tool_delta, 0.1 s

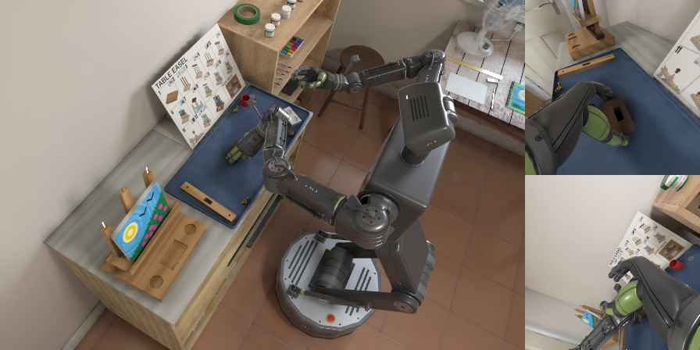R 239 986 1036, -67 -23 -70, -73 6 68, 51, tips 15 14 124, 23 79 125, 6 79 125, -10 40 66, -21 39 60. L 22 1242 902, -36 90 23, 54 0 84, 86, tips 15 4 125, 24 -97 125, 6 -97 126, -10 -40 66, -22 -39 59. Base. Camera 1276, 8 84 54, 100 -10 0

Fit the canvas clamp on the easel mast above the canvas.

R500500500500500500500t500500500i500500500r500500500l500500500 L498500504500500500499t500500500i500500501m500500500r500500500l500500500 B500500500
